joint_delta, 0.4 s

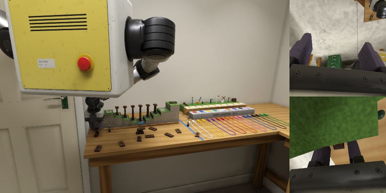R joints 74 -8 -121 93 -118 66 -78, 341 131 52, 14 3 -99, 21 -98 0, 35. L joints 16 125 11 116 133 -98 28, 302 410 602, 0 0 -100, 0 -100 0, 94. Torso joints 651. Base. Camera -502 -285 444, 96 16 -24, 16 -99 0

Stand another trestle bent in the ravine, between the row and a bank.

R489498492486491491498500 B500500500
